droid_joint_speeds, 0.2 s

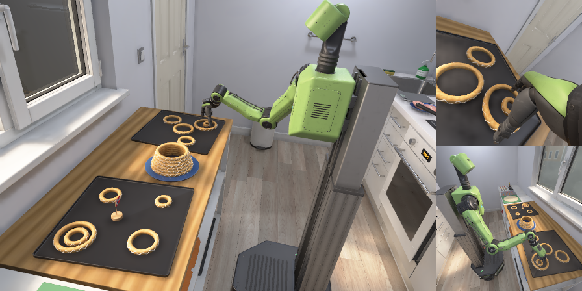R joints 21 28 93 -90 47, 552 -411 50, 0 0 -100, 61 -79 0, 69, tips 15 -10 124, 15 103 124, 6 44 74, -10 40 66. Torso joints 721. Base. Camera 209 1074 758, 15 -86 -49, -97 -22 7

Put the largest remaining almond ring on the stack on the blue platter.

[0.03, 0.06, -0.13, 0.01, 0.15, 0.29, 0.000, 0.000, 0.000, 0.000, 0.000, 0.000, 0.000, 0.000, 0.000, 0.000, 0.000, 0.000, 0.000, 0.000, 0.000, 0.00]
